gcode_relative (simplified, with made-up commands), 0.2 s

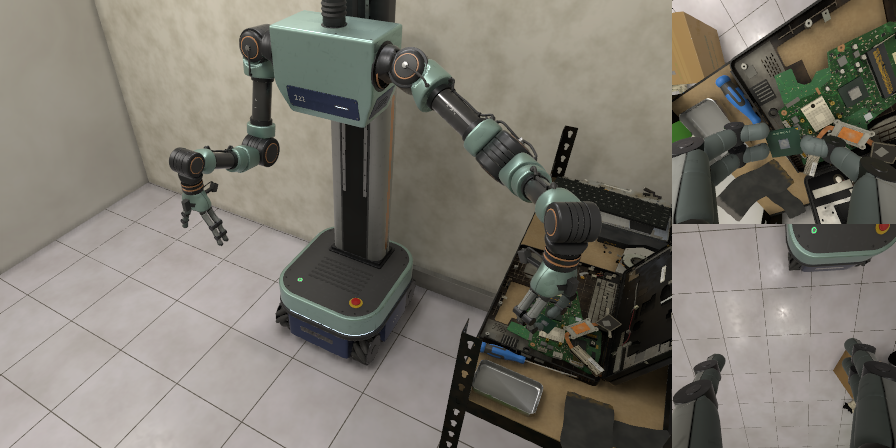R 432 -237 635, 0 0 -100, 0 100 0, 126, tips 0 -75 146, 12 74 147, -12 74 147. L 454 702 787, 6 3 -100, -85 52 -3, 30, tips 0 25 129, 12 -22 130, -12 -22 131. Camera 1206 705 1537, -67 -42 -61, -51 86 -2

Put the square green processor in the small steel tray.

T2 G91 G1 X36.2 Y-5.9 Z14.7 A2.8 B-0.3 C-17.1 S25.8
